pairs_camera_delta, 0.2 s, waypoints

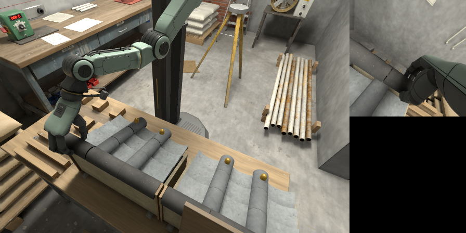R -349 94 648, -5 69 72, -47 62 -63, 46, tips 19 23 148, 31 88 150, 8 88 150, -14 52 68. Base. Camera 788, 3 -69 -72

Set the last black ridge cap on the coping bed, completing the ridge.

position x=+0 y=+0 z=+1 grip=-13 thumb thumb_x=+0 thumb_y=+1 thumb_z=+0 index index_x=+0 index_y=-1 index_z=+0 middle middle_x=+0 middle_y=-1 middle_z=+0 ring ring_x=+0 ring_y=+0 ring_z=+0 | base forward=+0 left=+0 turn_left=+0.0
